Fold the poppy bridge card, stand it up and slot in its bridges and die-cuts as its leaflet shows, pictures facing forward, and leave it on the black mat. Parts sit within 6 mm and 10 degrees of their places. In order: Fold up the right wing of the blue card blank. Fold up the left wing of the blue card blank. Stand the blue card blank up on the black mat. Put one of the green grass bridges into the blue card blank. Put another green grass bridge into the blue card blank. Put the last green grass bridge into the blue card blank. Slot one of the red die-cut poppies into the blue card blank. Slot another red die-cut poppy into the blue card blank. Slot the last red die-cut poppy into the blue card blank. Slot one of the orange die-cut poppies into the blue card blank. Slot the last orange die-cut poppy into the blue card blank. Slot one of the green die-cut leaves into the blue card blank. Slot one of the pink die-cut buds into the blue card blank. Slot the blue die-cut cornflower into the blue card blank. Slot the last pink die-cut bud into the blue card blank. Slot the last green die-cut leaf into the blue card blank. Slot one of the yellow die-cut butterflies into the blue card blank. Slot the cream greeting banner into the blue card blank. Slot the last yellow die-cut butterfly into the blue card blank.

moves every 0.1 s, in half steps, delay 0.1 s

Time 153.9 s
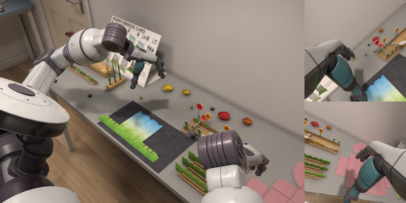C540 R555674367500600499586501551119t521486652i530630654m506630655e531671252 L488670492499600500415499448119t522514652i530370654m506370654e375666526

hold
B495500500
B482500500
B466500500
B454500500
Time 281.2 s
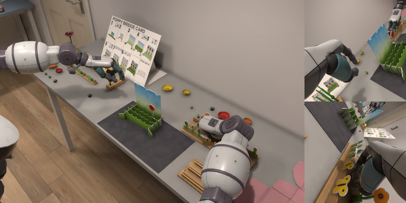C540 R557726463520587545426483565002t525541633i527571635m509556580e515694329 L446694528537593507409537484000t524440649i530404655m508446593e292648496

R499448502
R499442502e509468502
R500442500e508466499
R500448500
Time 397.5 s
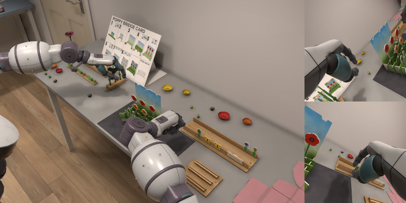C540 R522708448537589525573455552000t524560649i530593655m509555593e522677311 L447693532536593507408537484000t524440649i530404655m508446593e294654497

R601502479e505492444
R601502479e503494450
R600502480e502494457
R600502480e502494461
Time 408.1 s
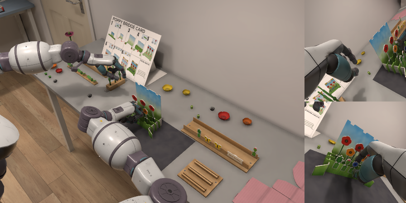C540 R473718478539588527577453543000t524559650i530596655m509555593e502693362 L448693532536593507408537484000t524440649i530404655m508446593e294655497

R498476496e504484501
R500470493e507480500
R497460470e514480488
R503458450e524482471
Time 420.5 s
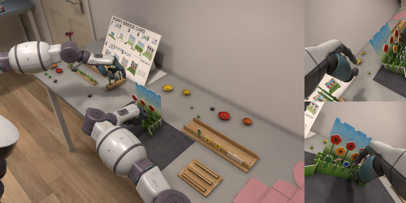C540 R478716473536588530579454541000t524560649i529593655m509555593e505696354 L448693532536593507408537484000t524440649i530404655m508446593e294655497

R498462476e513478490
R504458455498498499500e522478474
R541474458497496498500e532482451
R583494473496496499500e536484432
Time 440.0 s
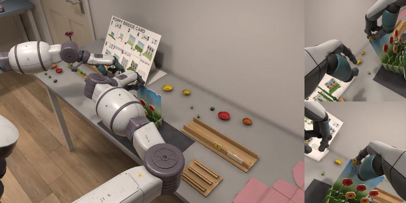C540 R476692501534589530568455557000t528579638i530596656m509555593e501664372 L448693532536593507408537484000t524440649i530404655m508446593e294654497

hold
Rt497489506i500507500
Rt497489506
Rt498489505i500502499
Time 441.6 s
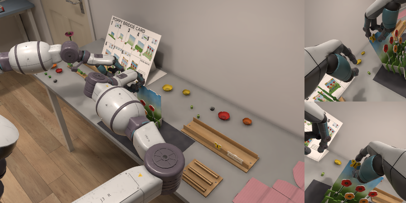C540 R476690500534589530568455557000t524559650i530602654m509555593e501663371 L448693532536593507408537484000t524440649i530404655m508446593e294654497

R510462473500502500500e516474479
R526456449500504500500e527476460
R548468433500504500500e539486442
R567494425498506499500e546500429
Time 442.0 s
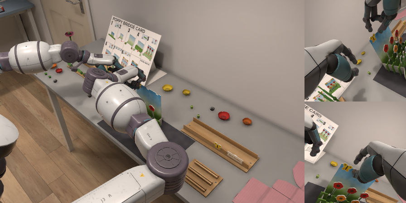C540 R479682495534589530569454556000t524559650i530603654m509555593e505658367 L447693532537593507409537484000t524440649i530404655m508446593e294654497

R578506426498506499500e546504419
R580510427497506500500e541506418
R579514429497506500500e538510416
R579524432e534516415
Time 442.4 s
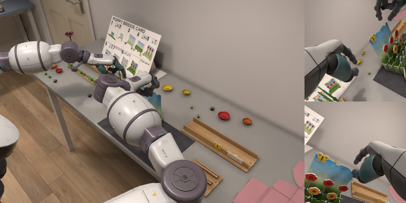C540 R494681478536589528571454553000t524559650i530603654m509555593e514658350 L448693532537593507409537484000t524440649i530404655m508446593e294654497

R581528439500502500500e531516413
R583538443500502500500e527522410
R582544444e522524414
R582544444e518526413
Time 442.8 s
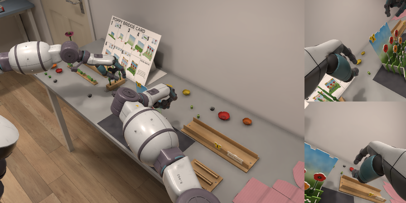C540 R512688464537589527572454552000t524559650i530603654m509555593e521663331 L448693532537593507408537484000t524440649i530404655m508446593e294654497

R583542447e514524415
R583544447e510520417
R581546446e506520422
R581544446e503520422
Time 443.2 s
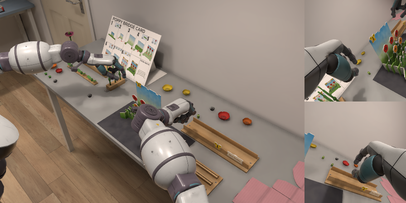C540 R529698452537589527572454552000t524559650i530603654m509555593e524668312 L447693532537593507408537484000t524440649i530404655m508446593e294654497

R581546446e501520426
R584544445e499516429
R581544446e496516432
R581542446e494514435
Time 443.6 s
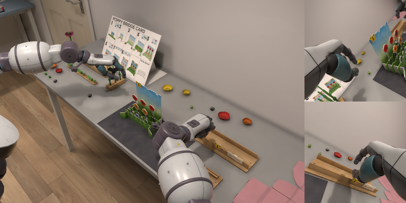C540 R547708439537589527572455552000t524559650i530603654m509555593e524672296 L448693532536593507408537484000t524440649i530404655m508446593e294655497

R582540444e493512440
R582536444e492510441
R571530449e493504450
R558520456
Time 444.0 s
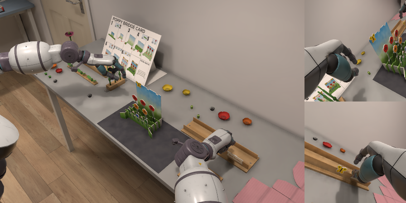C540 R565717427537589527572455552000t524559649i530603654m509555593e522674283 L448693532536593507408537484000t524440649i530404655m508446593e294654497

R533510472
hold
hold
hold
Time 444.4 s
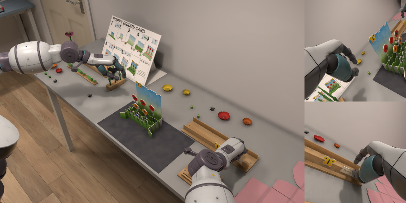C540 R573719421537589527572454552000t524559649i530603654m509555593e521674277 L448693532536593507408537484000t524440649i530404655m508446593e294655497

R498514499
R498528499
R498534499500498500500
R500528500
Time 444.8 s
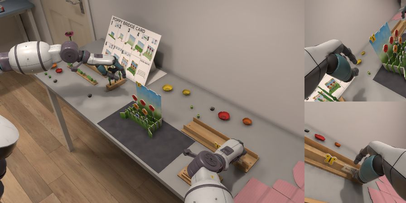C540 R572722421537589527572455552000t524559649i530603654m509555593e521676277 L447693532536593507408537484000t524440649i530404655m508446593e294655497

R500516500
hold
R500500500
hold
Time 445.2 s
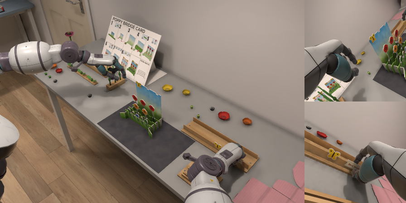C540 R572726421537589527572454553000t524559649i530603654m509555593e521678277 L448693532536593507408537484000t524440649i530404655m508446593e294655497

hold
hold
hold
R501500498
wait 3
Rt503511495i501496501
Ri501497501
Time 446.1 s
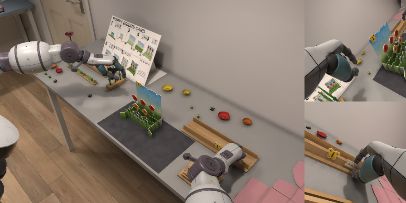C540 R572726420537589527572454553000t524559649i530602654m509555593e520678277 L448693532536593507408537484000t524440649i530404655m508446593e294655497

Rt503511495i501497501
Rt502511494i500496501
Rt502511493i500496500
Ri500495500
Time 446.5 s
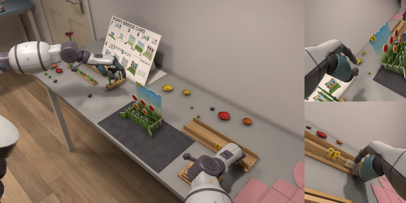C540 R572726420537589527572454553000t526571644i531598656m509555593e520679277 L448693532536593507408537484000t524440649i530404655m508446593e294655497

Rt502508495i500495500
Ri500495500
Ri500495500
Rt502506496i499495499
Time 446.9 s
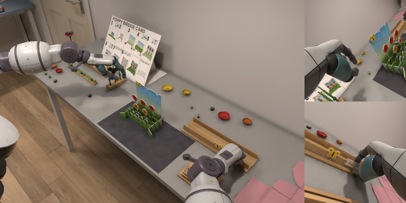C540 R572726420537589527572454553000t527573643i530592655m509555593e520679277 L447693532536593507408537484000t524440649i530404655m508446593e294655497

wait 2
R503478500i500496500e503482500
R502454497e503472492
R498426493e504458488
R493406492e504452488
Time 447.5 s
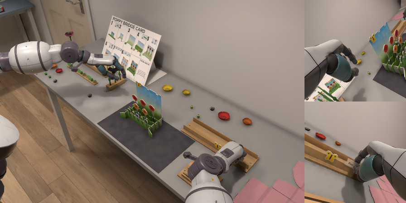C540 R573722420537589527572454553000t527573642i530592656m509555593e521676276 L448693532536593507408537484000t524440649i530404655m508446593e294654497

R492396491e503452490
R488398493e503450492
R479402502e504452501
R466414515500500500500e505460516
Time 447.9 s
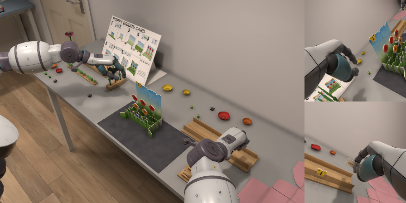C540 R571700418537589528572454553000t528574642i530593656m509555593e521665274 L447693532536593507408537484000t524440649i530404655m508446593e294654497

R445444536501500498500e508476533
R427474553502500497500e509492554
R419492564e510500563
R418492566502500497500e509500572
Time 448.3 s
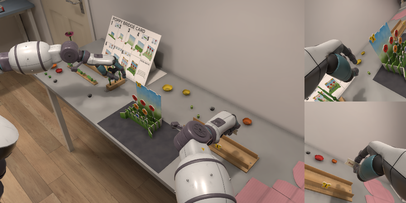C540 R560687425538588529571453552000t528574642i530593656m509555593e523660280 L447693532536593507408537484000t524440649i530404655m508446593e294654497

R416494565502500497500e507502570
R417492563502500497500e504500578
R417492563502500497500e501500581
R417494563501500496500e499500584
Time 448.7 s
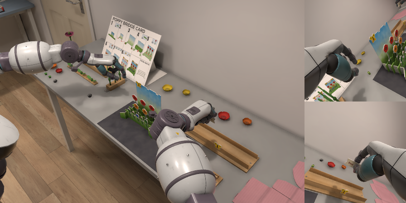C540 R542685440540587530570450551000t528574642i530593656m509555593e525660296 L448693532536593507408537484000t524440649i530404655m508446593e294654497

R419494564501500496500e496498585
R417494563e492496587
R417494563502498497500e488496586
R417494563e484498588
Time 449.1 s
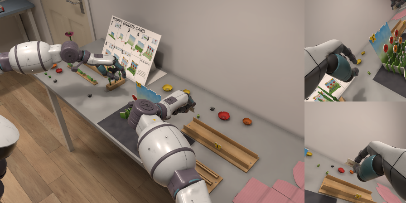C540 R524684454542585531569448551000t528574642i530593656m509555593e524660315 L448693532536593507408537484000t524440649i530404655m508446593e294655497

R417494563502500497500e479498594
R419492564502500497500e475496594
R419492564501500496500e471494591
R417494563502500497500e466494592
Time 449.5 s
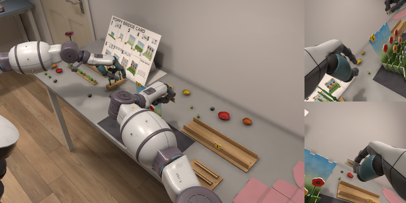C540 R507682468544584533567445550000t528574642i530593656m509555593e520659335 L448693532536593507408537484000t524440649i530404655m508446593e294654497

R419498564502500497500e463498590
R425498566502500497500e458498589
R448510566e461504576
R471520561e468510556
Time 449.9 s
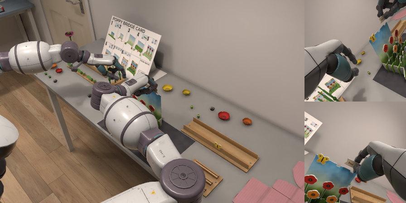C540 R488681485546582534566443549000t528574642i530593656m509555593e510658359 L447693532536593507408537484000t524440649i530404655m508446593e294654497

R492516537501498498500
R499506512
hold
hold
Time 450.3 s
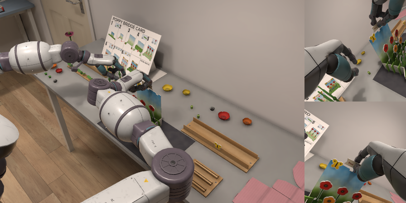C540 R486684492546582535565442549000t528574642i530593656m509555593e507659363 L448693532536593507408537484000t524440649i530404655m508446593e294654497

R501498498493498510500
R501496496488498519500
R502494494486498522500
R502496494487496520500e504494495
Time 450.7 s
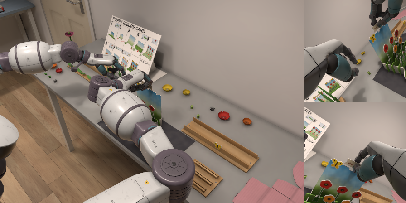C540 R486684491540586532569449552000t528574642i530593656m509555593e508660362 L447693532536593507408537484000t524440649i530404655m508446593e294654497

R501502498490498513500
R501508498
R502506501492500507500
R503502502488500513500
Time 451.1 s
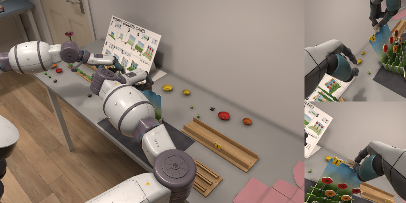C540 R485685490531592526572460556000t528574642i530593656m509555593e508659362 L448693532536593507408537484000t524440649i530404655m508446593e294655497

R502500504485500516500
R502502504485500514500
R505502506491500508500
R508502509
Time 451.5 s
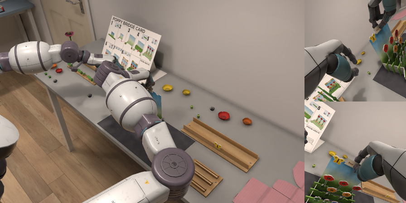C540 R486685490520597515576475560000t528574642i530593656m509555593e506659365 L448693532536593507408537484000t524440649i530404655m508446593e294655497

R506508505
R500514500501500498500e501502498
R498522496510500490500e508508486
R498524496518500483500
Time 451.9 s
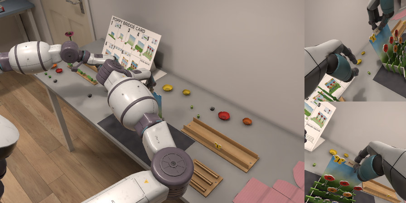C540 R487687491520597515576475560000t528574642i530593656m509555593e506660365 L448693532536593507408537484000t524440649i530404655m508446593e294655497

R497516498
R498508499504500495500
R500502500501500498500
hold
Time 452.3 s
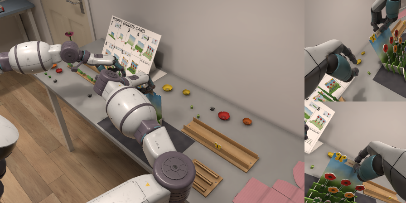C540 R487690491528593523574464557000t528574642i530593656m509555593e507662363 L448693532536593507408537484000t524440649i530404655m508446593e294654497

hold
hold
hold
Rt497489506i500506500
hold
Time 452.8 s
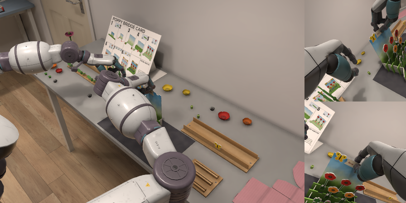C540 R487690491528593523574464557000t528574642i530593656m509555593e507662362 L448693532536593507408537484000t524440649i530404655m508446593e294654497

Rt497489505i500507500
Rt497489505i500505500
Rt498494503
Rt499497501i499503499
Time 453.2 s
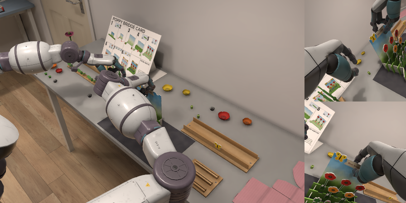C540 R487690491528593523574464557000t524560649i530601656m509555593e507662362 L448693532536593507408537484000t524440649i530404655m508446593e294654497

Ri499503499
Rt501501499i500502499
Ri500500499
hold
Ri500499500
hold
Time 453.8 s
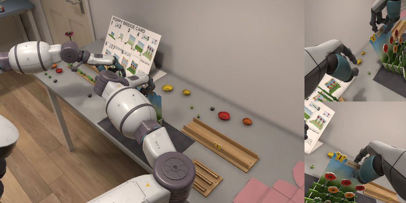C540 R487690491528593523574464557000t524559649i530602655m509555593e507662362 L448693532536593507408537484000t524440649i530404655m508446593e294654497

R500498500
R501486498
R505472494
R516468475501500498500
R534476455e527486455
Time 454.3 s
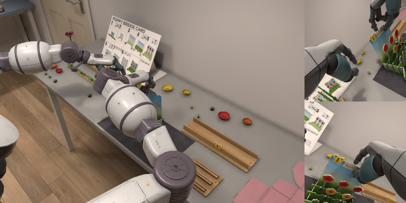C540 R487686490528593523574464557000t524559649i530602655m509555593e508661362 L447693532536593507408537484000t524440649i530404655m508446593e294654497

R557502445501502498500e535500436
R573528443502502497500e538518423
R581542443e537526415
R582540444501502498500e532526414
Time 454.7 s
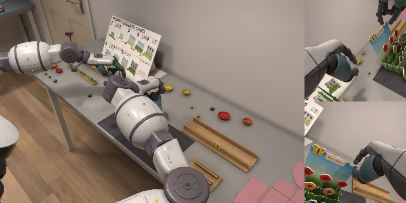C540 R500688478530592524573461556000t524559649i530602655m509555593e515661349 L448693532537593507408537484000t524440649i530404655m508446593e294655497

R581540443501502498500e527526418
R581540443502502497500e524522418
R581542443502502497500e521522416
R581542443e516524419
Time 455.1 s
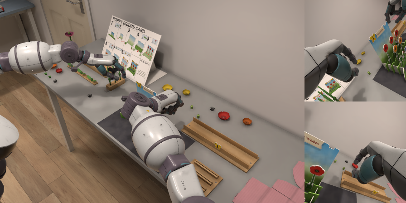C540 R518697465532591525573459555000t524559649i530602655m509555593e521667331 L447693532537593507408537484000t524440649i530404655m508446593e294654497

R582538444502500497500e512522421
R581540443502502497500e509522422
R581540443502502497500e506518422
R581540443e503518422
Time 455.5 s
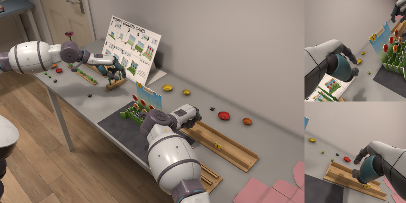C540 R535706452534590526573457553000t524559649i530602655m509555593e523671313 L448693532537593507408537484000t524440649i530404655m508446593e294654497

R581540443502500497500e500518430
R579538445502502497500e499516432
R570534450e497512440
R558524459e497508455
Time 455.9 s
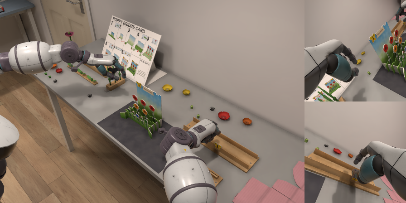C540 R553715439536589526572455552000t524559649i530602655m509555593e523675297 L448693532536593507408537484000t524440649i530404655m508446593e294654497

R535512476e498502473
hold
hold
hold
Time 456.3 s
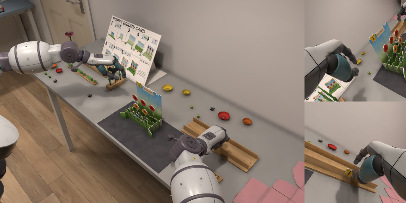C540 R559717435536589527572455552000t524559649i530602655m509555593e523676291 L448693532536593507408537484000t524440649i530404655m508446593e294654497

hold
hold
R500516500
R498534499501500498500
R498542499
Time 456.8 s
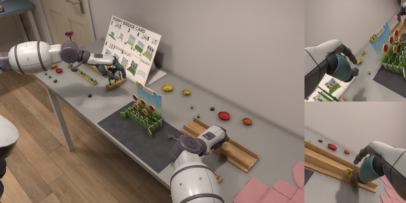C540 R559718435537589527572455552000t524559649i530602655m509555593e523677291 L448693532536593507408537484000t524440649i530404655m508446593e294654497

R500534500
R500520500e500502500
Re502496501
hold
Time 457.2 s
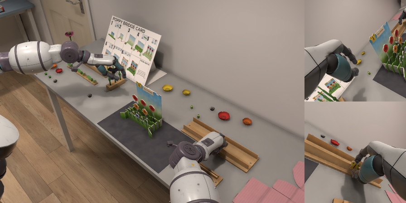C540 R558726435537589527572454552000t524559649i530602655m509555593e522681291 L448693532536593507408537484000t524440649i530404655m508446593e294654497

hold
Rt502511495i500494500
Ri501497501
Rt502511495i501497501
